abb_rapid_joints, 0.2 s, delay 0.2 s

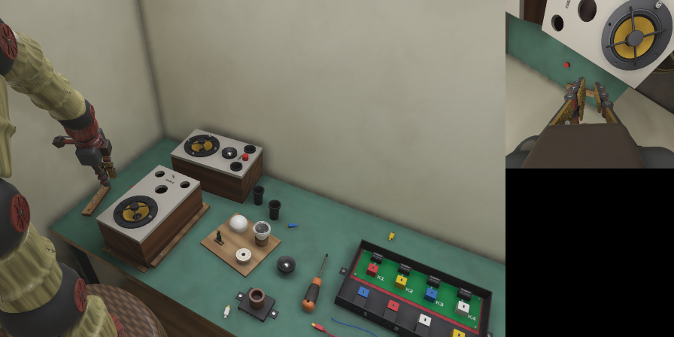R joints -46 -5 42 103 1 25 97, 388 376 198, 17 18 -97, -76 -60 -25, 18. Torso joints 269. Base. Camera -30 -477 954, 61 45 -65, 59 -81 0
MoveAbsJ [-46.2,-5.1,41.8,103.2,0.7,25.4,97.2], vmax, fine, tool0;
g_MoveTo 18.3;
Set_torso [269.4];
Set_base [0.0,0.0,0.0];

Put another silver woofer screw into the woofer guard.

MoveAbsJ [-51.4,7.7,39.7,90.2,3.9,31.3,61.4], vmax, fine, tool0;
